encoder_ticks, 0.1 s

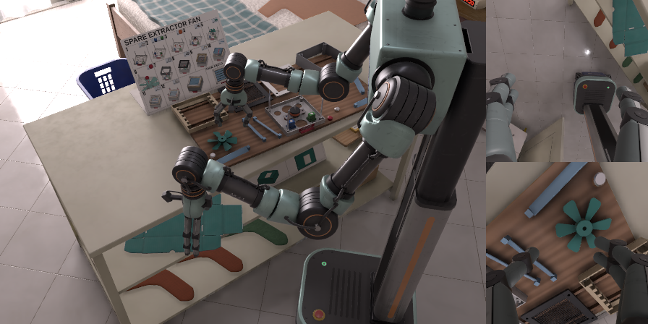R joints 20 -2 80 -1 -95 -7, 544 -215 99, 7 2 -100, 99 13 8, 72, tips 0 -46 146, 12 43 146, -12 43 147. L joints 21 14 94 14 -115 91, 512 319 192, 0 0 -100, 0 -100 0, 126, tips 0 75 145, 12 -74 147, -12 -74 147. Torso joints 853. Base. Camera 226 1036 1214, 16 -68 -71, -98 -20 -2
2275,2022,2954,2037,966,1968,72,0,-46,146,12,43,146,-12,43,147,2289,2208,3113,2212,744,3083,126,0,75,145,12,-74,147,-12,-74,147,853,0,0,2048

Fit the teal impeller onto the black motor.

2302,2007,2854,2024,1048,1889,74,0,-46,146,12,45,147,-12,45,147,2288,2208,3115,2213,743,3083,126,0,75,145,12,-74,147,-12,-74,147,853,0,0,2048
